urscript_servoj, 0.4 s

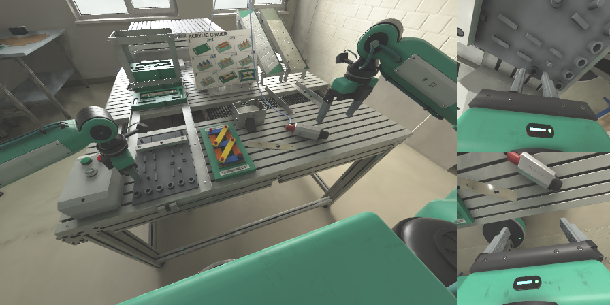R joints 79 83 -56 112 -83 112 -150, 449 -491 181, 0 -1 -100, 0 -100 1, 110. L joints 82 46 -82 114 86 -94 0, 523 186 36, -1 -1 -100, -92 -39 1, 35. Torso joints 494. Camera 130 -25 484, 65 -20 -74, -30 -95 0
servoj([1.3715, 1.4401, -0.9715, 1.9523, -1.4486, 1.9509, -2.6156]) # right
rq_move(0) # right
servoj([1.4328, 0.7955, -1.4239, 1.9826, 1.5089, -1.6446, 0.0038]) # left
rq_move(173) # left
set_torso([0.494])

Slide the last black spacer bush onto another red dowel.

servoj([1.4103, 0.7967, -1.4319, 1.9786, 1.4911, -1.6247, -0.0109]) # left
